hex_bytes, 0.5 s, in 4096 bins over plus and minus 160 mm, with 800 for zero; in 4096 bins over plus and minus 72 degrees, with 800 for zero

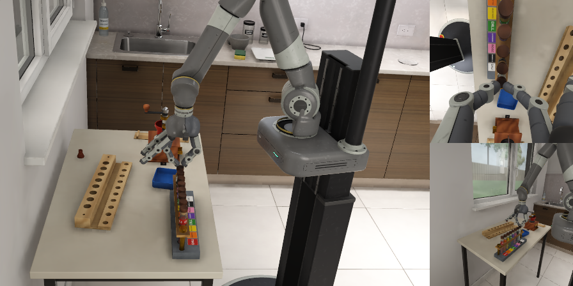R -39 879 1572, 0 100 0, -100 0 -10, 4, tips 0 -14 176, 30 125 157, 0 13 178, -30 124 157. Base. Camera 1059, 4 45 89, 100 -9 0

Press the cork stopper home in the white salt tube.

8088058EF800800800FFF8007EC8038008008008007E0801800800800800800800
